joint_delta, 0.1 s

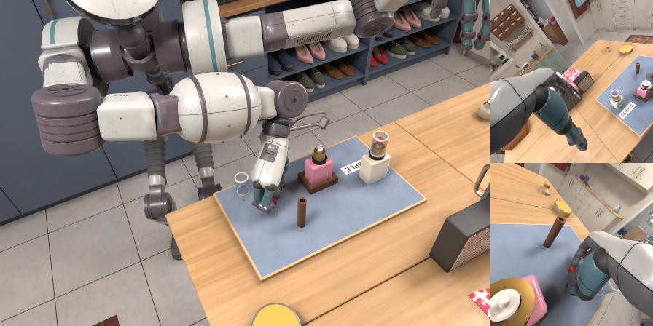R joints 140 -13 -99 97 -103 109 -40, 568 292 893, 5 -4 -100, 83 -56 7, 4, tips 24 40 133, 26 76 135, 8 54 93. L joints -32 84 121 96 93 -106 1, 456 699 1233, 0 0 -100, -100 0 0, 119, tips 21 14 152, 30 -130 154, 6 -130 154. Torso joints 287. Camera 1145 214 1606, -71 3 -70, 13 99 -8

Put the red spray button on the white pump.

R500500500500500500500497t500502500i501496500m500499500
